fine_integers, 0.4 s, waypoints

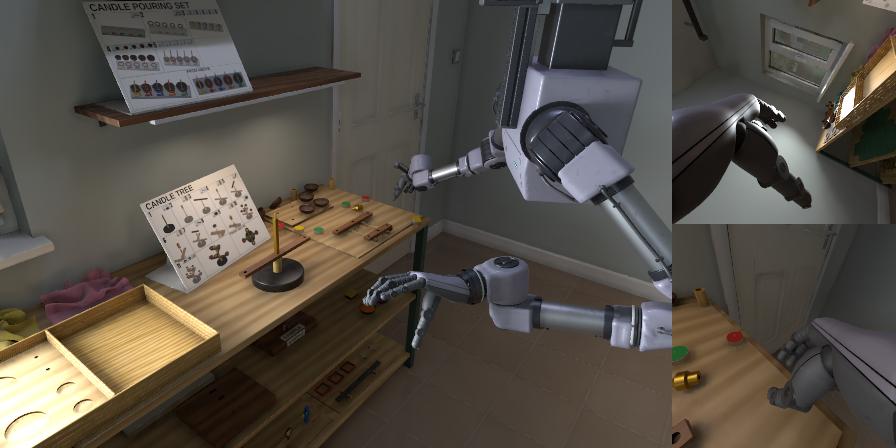R 341 -777 80, 42 -3 -90, -8 -100 0, 42, tips 15 19 124, 23 75 125, 5 75 125, -11 40 66, -27 38 59. L 314 367 310, 59 53 -61, -77 13 -62, 96, tips 15 12 123, 26 -105 124, 5 -106 125, -16 -106 122, -40 -102 103. Base. Camera 318 1085 851, 13 -89 -44, -99 -15 1
34075,-77651,8033,30477,-1222,6819,4161,1496,1854,12390,2304,7524,12526,500,7505,12534,-1132,4023,6590,-2709,3779,5910,31431,36697,31005,-16324,15160,-924,9600,1503,1198,12309,2592,-10545,12443,500,-10622,12529,-1612,-10636,12167,-3973,-10204,10317,0,0,0

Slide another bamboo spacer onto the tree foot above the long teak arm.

34115,-77819,8122,30502,-1190,6796,4179,1503,1835,12390,2267,7532,12523,500,7510,12530,-1153,4028,6562,-2741,3781,5871,31433,36519,30926,-16338,15155,-928,9600,1500,1194,12310,2592,-10540,12445,500,-10616,12531,-1612,-10635,12167,-3972,-10201,10319,1536,-8785,693
